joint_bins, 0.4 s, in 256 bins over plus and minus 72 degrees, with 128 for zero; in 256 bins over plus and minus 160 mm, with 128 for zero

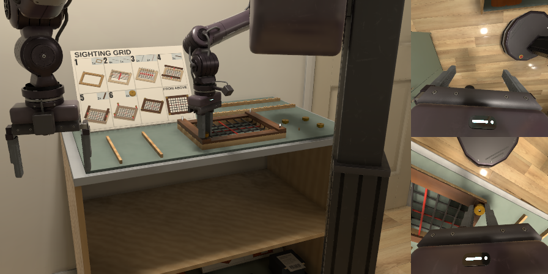R joints 39 61 -71 117 -74 -33 158, 316 -232 61, 0 0 -100, 35 94 0, 24. L joints 107 60 -128 103 -65 3 -111, 450 330 161, 0 0 -100, -88 -47 0, 110. Torso joints 830. Base. Camera -15 939 463, 26 -91 -32, -96 -27 0

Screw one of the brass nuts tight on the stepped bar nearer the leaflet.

128 128 128 128 128 128 131 91 128 128 128 128 128 128 128 255 128 128 128 128
